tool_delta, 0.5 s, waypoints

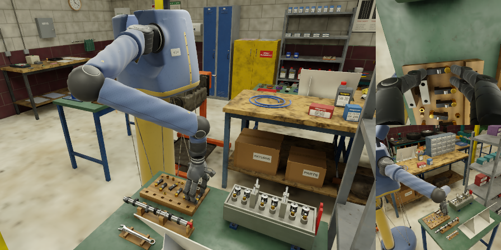R 31 741 881, 0 100 0, -60 0 -80, 55, tips 0 -39 177, 15 37 178, -15 39 178. Camera 763, -1 41 91, 100 2 0

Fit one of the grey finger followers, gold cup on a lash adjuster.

R499499502500500501493t500506499i500496500m500496500
